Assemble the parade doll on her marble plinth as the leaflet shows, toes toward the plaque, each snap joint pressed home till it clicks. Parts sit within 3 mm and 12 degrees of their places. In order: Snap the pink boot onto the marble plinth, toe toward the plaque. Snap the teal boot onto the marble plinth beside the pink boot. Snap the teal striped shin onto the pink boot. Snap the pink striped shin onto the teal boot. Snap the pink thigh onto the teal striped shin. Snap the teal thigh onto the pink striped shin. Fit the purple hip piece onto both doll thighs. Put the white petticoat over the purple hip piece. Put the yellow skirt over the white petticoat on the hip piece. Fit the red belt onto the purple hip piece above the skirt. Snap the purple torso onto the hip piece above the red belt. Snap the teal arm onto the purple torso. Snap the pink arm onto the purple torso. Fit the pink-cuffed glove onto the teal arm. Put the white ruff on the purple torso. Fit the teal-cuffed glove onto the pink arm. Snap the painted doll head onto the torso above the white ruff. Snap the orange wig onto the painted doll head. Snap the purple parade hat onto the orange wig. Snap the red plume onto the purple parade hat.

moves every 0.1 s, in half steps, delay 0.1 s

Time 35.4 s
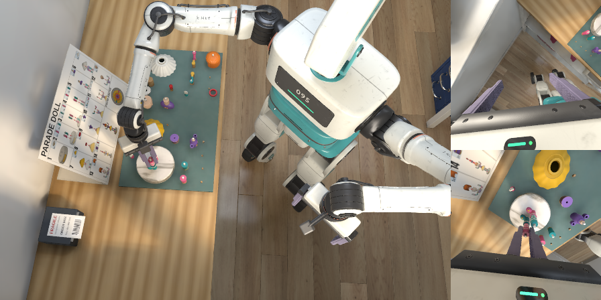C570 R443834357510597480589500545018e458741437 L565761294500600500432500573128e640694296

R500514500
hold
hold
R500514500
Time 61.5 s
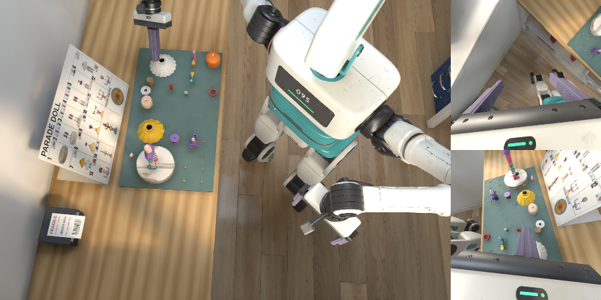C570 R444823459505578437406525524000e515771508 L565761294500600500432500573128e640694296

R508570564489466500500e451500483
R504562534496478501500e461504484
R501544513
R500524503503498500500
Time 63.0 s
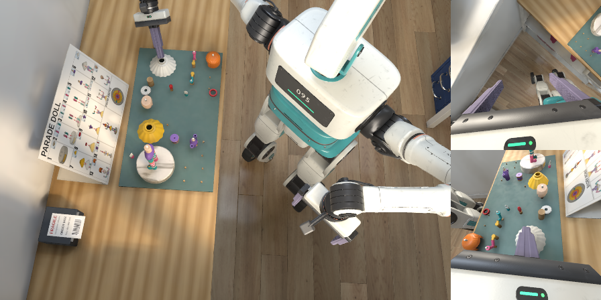C570 R445841468516574435404526506000e506773504 L565761294500600500432500573128e640694296

R499520501
R496516501
R493508501
R490504501500500503500
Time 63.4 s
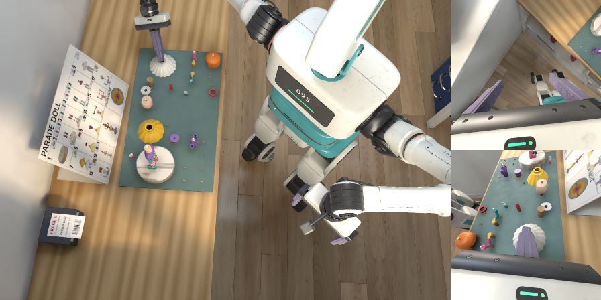C570 R444845468516574435404526506000e505774502 L565761294500600500432500573128e640694296

R494504500501500516500
R500506500502500528500
R503506500502500534500
R503504500502500531510e569524510
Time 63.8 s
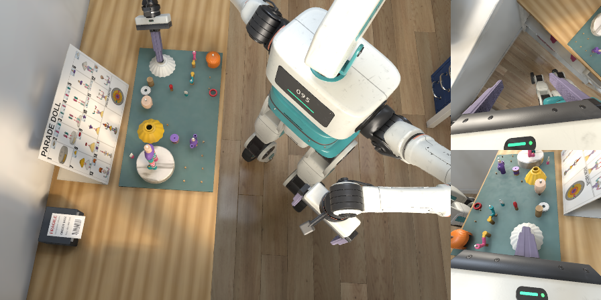C570 R443846468505576435401512506000e514776505 L565761294500600500432500573128e640694296

R503502500502500520507
hold
hold
R500502500
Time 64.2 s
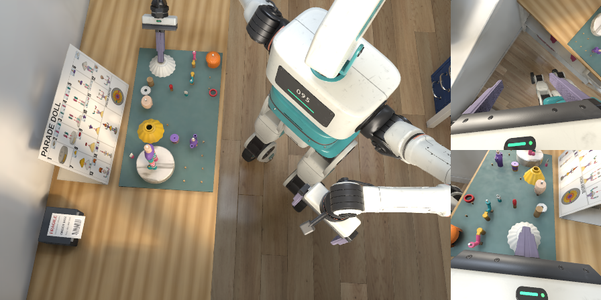C570 R444846468496577436400499506000e520779506 L565761294500600500432500573128e640694296

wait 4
R500500500
hold
hold
R500498500
R500488500
R499478501
R501472513
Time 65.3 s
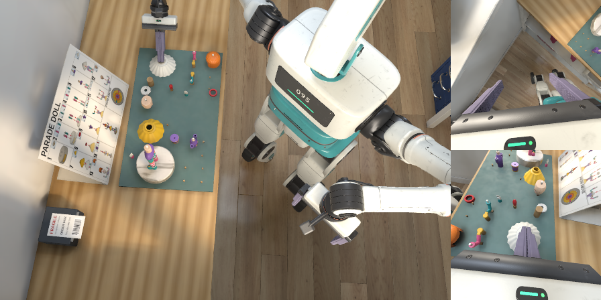C570 R444844468496577436400500506001e520777506 L565761294500600500432500573128e640694296

R505470528
R509476554
R513484578
R513490581e494492503
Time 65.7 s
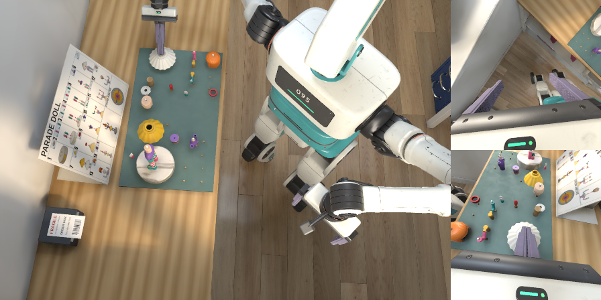C570 R445838477496577436400500506001e521774508 L565761294500600500432500573128e640694296

R512494571
R507502548
R503508527
R501506510
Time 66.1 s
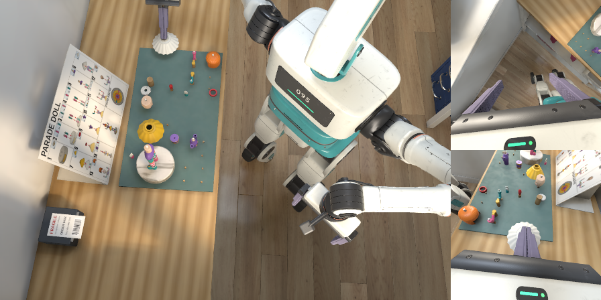C570 R447838491496576436400500506001e519773508 L565761294500600500432500573128e640694296

hold
hold
R501516501
R501532501
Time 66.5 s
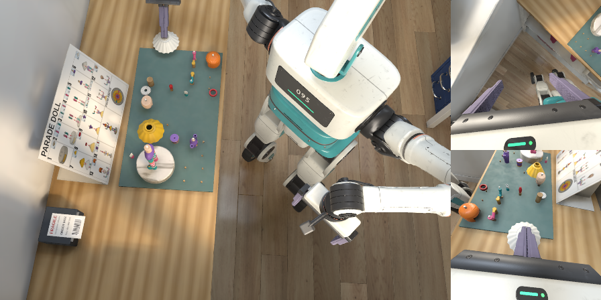C570 R447839491496577436400500506001e518773508 L565761294500600500432500573128e640694296

R499536501
R497530500504500499500
R500518497527500497500
R500506497548500496500e535468520
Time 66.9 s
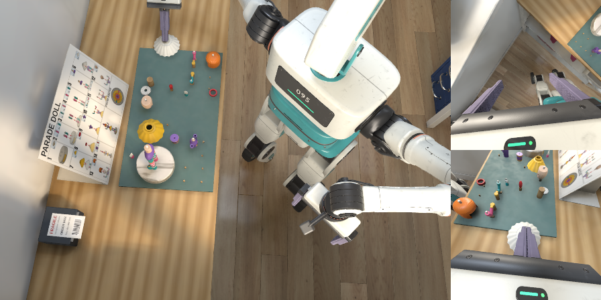C570 R447846492497579439400501506000e519773508 L565761294500600500432500573128e640694296

R502504496557500496500
R500506497560500496500
R500506497558500495500e484454509
R499506499557500496500
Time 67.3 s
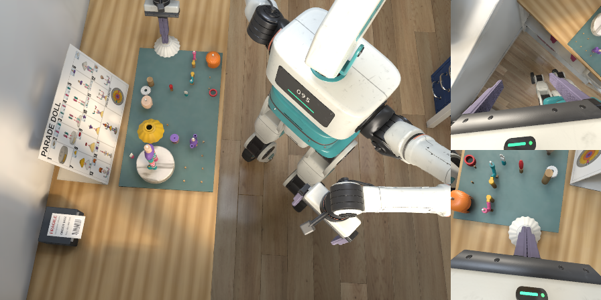C570 R447846491499598479400500506000e520763511 L565761294500600500432500573128e640694296

R499504499557500496500
R500502500554500496500e440468488
R500494500533500497500
R500490500
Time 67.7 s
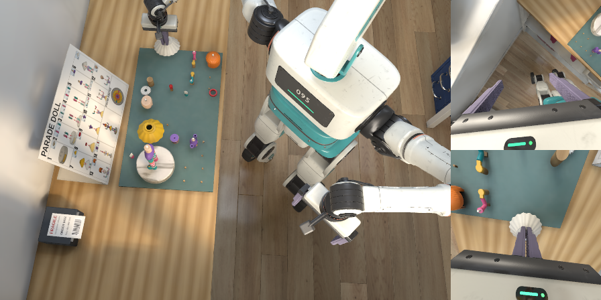C570 R447847491501598519400500506004e509756509 L565761294500600500432500573128e640694296

R501484501
R501480501499500501540
R500488503493500501540
R500500506482500501540
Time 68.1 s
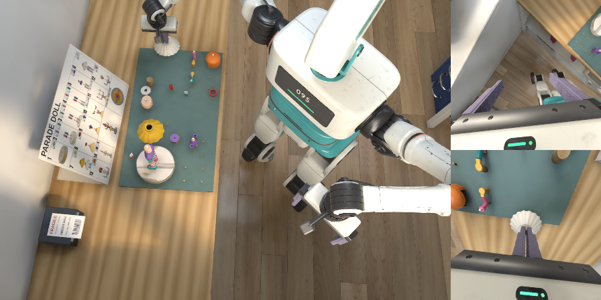C570 R447843491501598520400500506004e511756510 L565761294500600500432500573128e640694296

R500510511466500502540e541522509
R501512516459500503540e548530507
R501508513465500503540e532528503
R500504508477500502540
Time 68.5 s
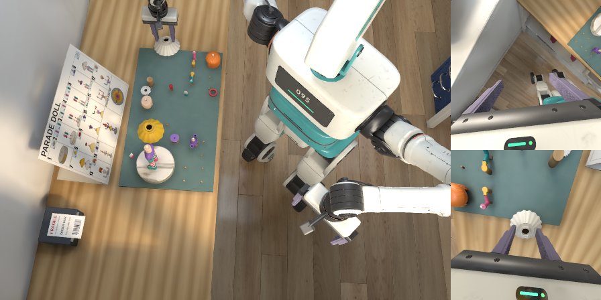C570 R447845494500600495400500506076e519761512 L565761294500600500432500573128e640694296

R500502503490500501540
R500502500497502500522
hold
R500500500500500500500
